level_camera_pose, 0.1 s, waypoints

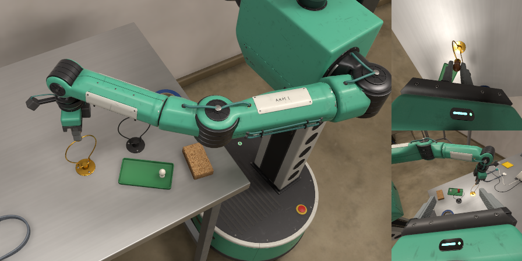R -103 818 1033, 6 49 -87, -98 -12 -13, 110. L -245 1083 726, 1 100 -7, -11 8 99, 18. Camera 1272, 6 82 57, 100 -7 0
R474704508506549413402488487110 L439771432501600493489508599018

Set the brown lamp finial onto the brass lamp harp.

L439769431502600491507508599014
